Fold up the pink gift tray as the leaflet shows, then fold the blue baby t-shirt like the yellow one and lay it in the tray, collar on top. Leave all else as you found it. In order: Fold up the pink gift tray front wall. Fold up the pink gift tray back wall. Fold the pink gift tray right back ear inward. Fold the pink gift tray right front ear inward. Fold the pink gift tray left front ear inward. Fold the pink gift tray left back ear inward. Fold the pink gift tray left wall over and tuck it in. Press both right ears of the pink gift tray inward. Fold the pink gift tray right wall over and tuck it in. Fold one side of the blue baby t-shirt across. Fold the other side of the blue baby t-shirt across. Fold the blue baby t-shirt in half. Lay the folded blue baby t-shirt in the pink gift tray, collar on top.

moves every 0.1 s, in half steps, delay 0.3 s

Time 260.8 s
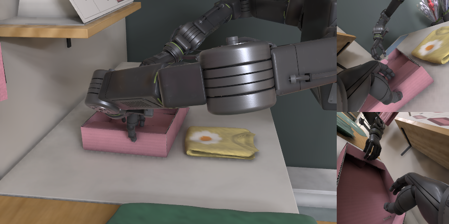C522 R485590512472594479427465442028t512519605i518560606m503560606r489560602l477562591e563532587 L477597455505596528479528406042t513484604i518430605m503428605r489435602l476436592e518541374

R531500526502470497500
R530502523501468496500
R526506522501472496500
R518524519500480497500
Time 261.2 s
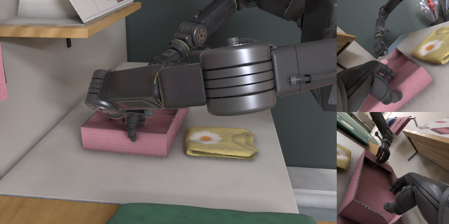C522 R492590517478595476438468428028t512519605i518560606m503560606r489560602l477562591e569531589 L477597455505596528479528406042t513484604i518430605m503428605r489435602l476436592e518541374

R512542514
R506552509
R504550505
R502536501
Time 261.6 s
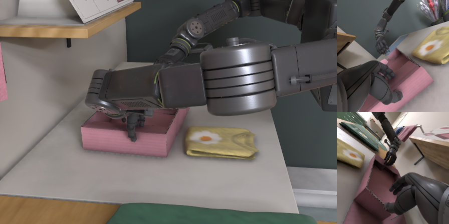C522 R496592520483595474447469421028t512519605i518560606m503560606r489560602l477562591e573539591 L477597455505596528479528406042t513484604i518430605m503428605r489435602l476436592e518541374

hold
hold
hold
hold
